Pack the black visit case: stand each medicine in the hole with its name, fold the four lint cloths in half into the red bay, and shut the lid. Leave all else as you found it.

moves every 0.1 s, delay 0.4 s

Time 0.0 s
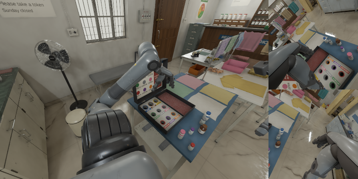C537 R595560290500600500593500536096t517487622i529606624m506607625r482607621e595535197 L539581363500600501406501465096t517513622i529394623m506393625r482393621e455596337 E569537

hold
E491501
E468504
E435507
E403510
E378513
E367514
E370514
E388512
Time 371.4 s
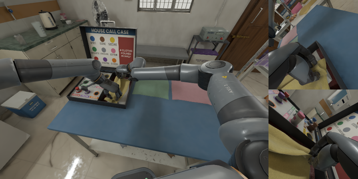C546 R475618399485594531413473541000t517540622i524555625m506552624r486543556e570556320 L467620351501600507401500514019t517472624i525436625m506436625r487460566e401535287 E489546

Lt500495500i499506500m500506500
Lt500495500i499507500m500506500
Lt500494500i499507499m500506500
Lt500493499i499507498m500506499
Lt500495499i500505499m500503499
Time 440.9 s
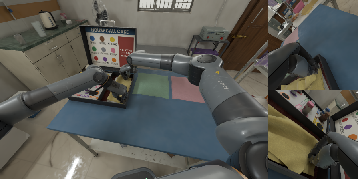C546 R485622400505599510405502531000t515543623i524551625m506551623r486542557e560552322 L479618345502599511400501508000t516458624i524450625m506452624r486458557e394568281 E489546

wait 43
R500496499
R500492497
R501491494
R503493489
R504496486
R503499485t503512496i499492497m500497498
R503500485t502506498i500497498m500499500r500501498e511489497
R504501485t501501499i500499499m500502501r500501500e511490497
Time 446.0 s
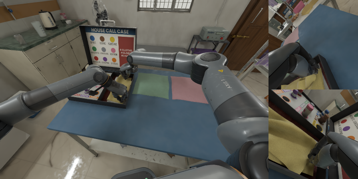C546 R485619398505599510405502531000t515543623i524551625m506551623r486542557e562550322 L479618345502599511400501508000t516458624i524450625m506452624r486458557e394568281 E489546

R503505488i500499499r500499503
R502510493t501502499m500501500r500498504
R501511497r500498504
R500508499m500499500
R500504499i500497499
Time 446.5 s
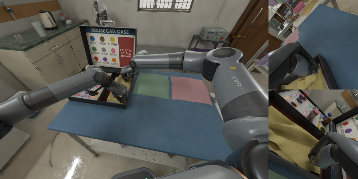C546 R487620390505599510405502531000t516542623i524552625m506552624r486543556e569545320 L479618345502599511400501508000t516458624i524450625m506452624r486458557e394568281 E489546

Rt502508497i499493498m500497498
Rt502514495i499490497m500495497r500501499
Rt503515494m500495497r500501498
Rt503515495i499490496
Rr500501498
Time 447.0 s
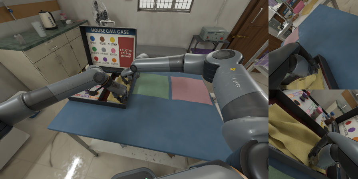C546 R487623389505599510405501531000t516542623i524552625m506552624r487541561e570547320 L479618345502599511400501508000t516458624i524450625m506452624r486458557e394568281 E489546

R500501502r500501498
R499501504
R499502505
R499501506r500500499
R498501507
R498502508
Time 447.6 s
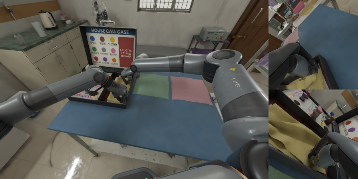C546 R487623389505599510405501531000t515543623i524551625m506551623r486543558e570547320 L479618345502599511400501508000t516458624i524450625m506452624r486458557e394568281 E489546

R498501508
R498501507
R499502507
R499501507
R498501507
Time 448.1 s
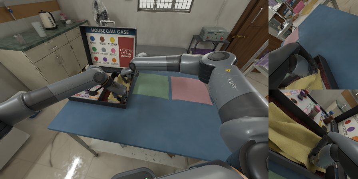C546 R486623392505599510405502531000t515543623i524550625m506551623r486543556e567549321 L479618345501599511400501508000t516458624i524450625m506452624r486458557e394568281 E489546

R498501508
R498501508
R498501507
R499501506
R500501504
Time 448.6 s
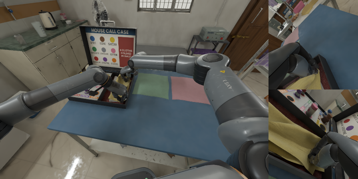C546 R485623396505599509405502531000t515543623i524550625m506551623r486543556e564551322 L479618345501599511400501508000t516458624i524450625m506452624r486458557e394568281 E489546

R500501502
hold
hold
R500501500
R500501498
